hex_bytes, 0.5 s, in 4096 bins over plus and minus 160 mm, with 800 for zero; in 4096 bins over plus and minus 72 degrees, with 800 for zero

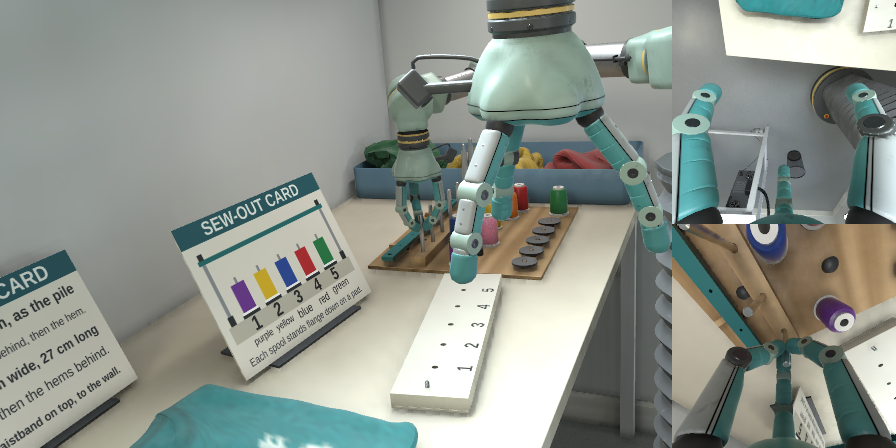R 116 420 1324, 0 100 0, 9 0 -100, 3, tips 0 -7 146, 9 5 146, -9 5 146. L 135 185 525, 0 100 0, -13 0 99, 142, tips 0 82 147, 71 -41 147, -71 -41 147. Camera 506, -3 29 96, 99 11 0

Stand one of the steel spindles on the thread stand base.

7DF8CC6BD800800800FFF800800800800800800800800800800800800800800800000800800800800800800800800800
